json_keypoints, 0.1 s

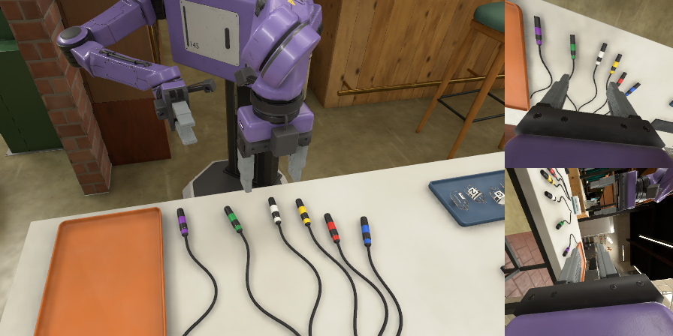R 482 214 100, 58 81 0, 0 0 100, 32. L 541 438 140, 1 0 -100, -77 63 -1, 70. Camera 898 625 524, -63 -39 -67, -54 84 1
{"right": {"points": [411.9, 116.1, 100.4, 482.0, 213.5, 74.5, 481.9, 213.6, 126.1]}, "left": {"points": [539.8, 438.6, 260.2, 505.6, 467.0, 139.9, 575.6, 409.8, 140.5]}}

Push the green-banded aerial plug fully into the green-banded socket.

{"right": {"points": [412.2, 116.0, 100.3, 482.2, 213.3, 74.4, 482.2, 213.5, 125.9]}, "left": {"points": [533.5, 443.6, 274.0, 499.2, 471.9, 153.8, 568.6, 414.1, 154.3]}}
